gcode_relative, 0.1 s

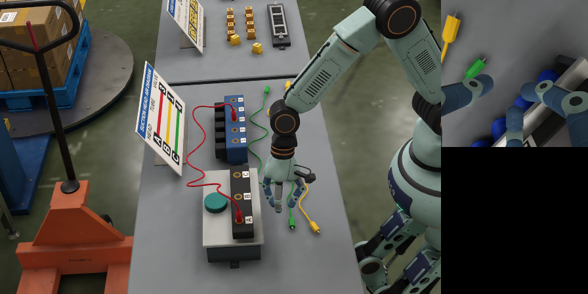R 449 88 106, 12 24 -96, 99 6 14, 28, tips 0 -32 147, 13 8 147, -16 10 146. Base. Camera 751 1121 1266, -11 -74 -66, -97 21 -7

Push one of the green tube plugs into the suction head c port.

G91 G1 X-2.7 Y-3.4 Z-6.9 A2.9 B1.7 C-2.5 S28.3
